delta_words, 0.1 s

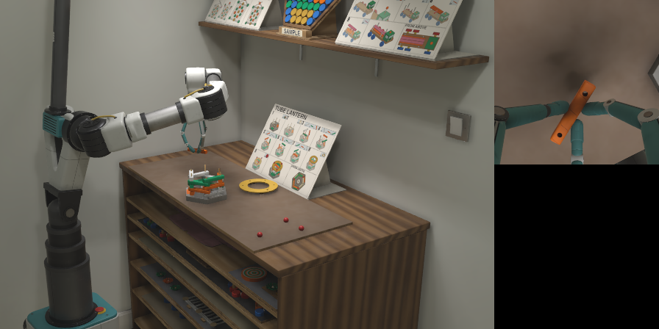R -200 741 2407, 0 100 1, -47 1 -88, 16, tips 0 -17 200, 11 7 199, -11 7 199. Base. Camera 863, 0 32 95, 100 0 0

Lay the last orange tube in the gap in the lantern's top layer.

R right 25 up 16 near 66 tipnear 1 ccw 2 close 15t500505499i500495499m500496499 B500500500
